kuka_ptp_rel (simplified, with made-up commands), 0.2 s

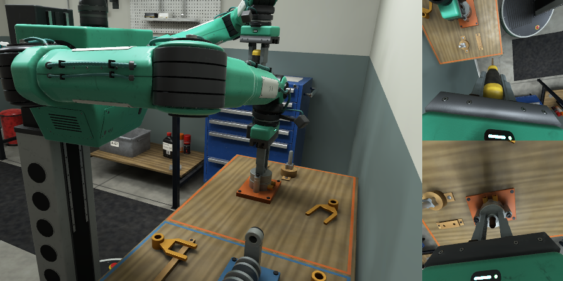R joints 96 18 -100 100 94 -80 89, 534 4 69, 0 0 -100, -13 -99 0, 23. L joints 119 49 -91 115 -64 101 131, 469 214 304, 0 1 -100, -89 46 0, 29. Torso joints 604. Base. Camera 615 -777 398, -26 91 -32, 96 29 4

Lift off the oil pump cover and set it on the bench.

R: PTP_REL {A1 0.22, A2 0.03, A3 0.23, A4 0.04, A5 0.25, A6 -0.26, A7 -0.01}
R: GRIP(0.3)
L: GRIP(0.0)
